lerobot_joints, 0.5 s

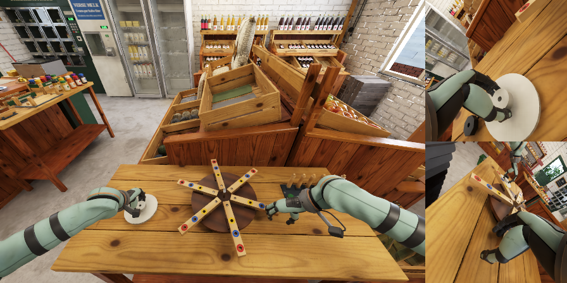R joints 28 68 -34 118 103 -67 -13, 389 -217 891, 0 0 -100, 31 95 0, 42, tips 13 12 105, 17 67 106, 4 67 105. L joints 23 62 -35 116 51 -74 74, 461 290 843, 0 0 -100, -100 0 0, 37, tips 13 -12 105, 18 -63 105, 3 -60 105. Torso joints 270. Base. Head 1 32. Camera 134 1 1411, 79 1 -61, 1 -100 0
{"right_j1.pos": 27.5, "right_j2.pos": 67.8, "right_j3.pos": -33.7, "right_j4.pos": 118.5, "right_j5.pos": 103.3, "right_j6.pos": -66.6, "right_j7.pos": -12.5, "right_grip.pos": 52, "right_thumb_x.pos": 12.9, "right_thumb_y.pos": 11.9, "right_thumb_z.pos": 104.6, "right_index_x.pos": 17.3, "right_index_y.pos": 66.8, "right_index_z.pos": 105.6, "right_middle_x.pos": 3.5, "right_middle_y.pos": 66.6, "right_middle_z.pos": 105.4, "left_j1.pos": 23.0, "left_j2.pos": 61.6, "left_j3.pos": -35.1, "left_j4.pos": 115.6, "left_j5.pos": 51.0, "left_j6.pos": -74.1, "left_j7.pos": 73.9, "left_grip.pos": 46, "left_thumb_x.pos": 12.6, "left_thumb_y.pos": -12.0, "left_thumb_z.pos": 104.7, "left_index_x.pos": 17.9, "left_index_y.pos": -63.2, "left_index_z.pos": 105.4, "left_middle_x.pos": 3.3, "left_middle_y.pos": -60.3, "left_middle_z.pos": 105.3, "t1.pos": 270.4, "forward.pos": 0.0, "left.pos": 0.0, "turn_left.pos": 0.0, "pan.pos": 0.8, "tilt.pos": 32.0}

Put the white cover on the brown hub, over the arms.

{"right_j1.pos": 27.5, "right_j2.pos": 67.8, "right_j3.pos": -33.6, "right_j4.pos": 118.5, "right_j5.pos": 103.3, "right_j6.pos": -66.6, "right_j7.pos": -12.6, "right_grip.pos": 53, "right_thumb_x.pos": 13.1, "right_thumb_y.pos": 12.0, "right_thumb_z.pos": 104.6, "right_index_x.pos": 17.2, "right_index_y.pos": 66.9, "right_index_z.pos": 105.6, "right_middle_x.pos": 3.6, "right_middle_y.pos": 66.0, "right_middle_z.pos": 105.4, "left_j1.pos": 24.9, "left_j2.pos": 62.8, "left_j3.pos": -34.2, "left_j4.pos": 118.1, "left_j5.pos": 54.6, "left_j6.pos": -78.0, "left_j7.pos": 75.8, "left_grip.pos": 22, "left_thumb_x.pos": 14.5, "left_thumb_y.pos": -32.3, "left_thumb_z.pos": 100.7, "left_index_x.pos": 17.0, "left_index_y.pos": -48.6, "left_index_z.pos": 102.8, "left_middle_x.pos": 3.3, "left_middle_y.pos": -54.0, "left_middle_z.pos": 104.0, "t1.pos": 270.4, "forward.pos": 0.0, "left.pos": -0.1, "turn_left.pos": 0.0, "pan.pos": 0.8, "tilt.pos": 32.0}
